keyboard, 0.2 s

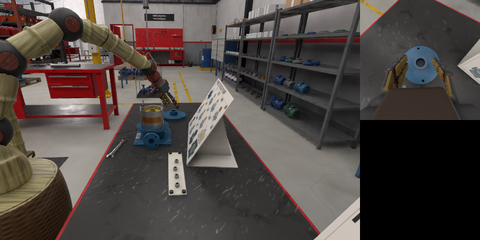R -46 351 1170, 42 82 39, 67 1 -74, 75. Camera 435, 0 36 93, 100 -1 0

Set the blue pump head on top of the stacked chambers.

> d2 f15
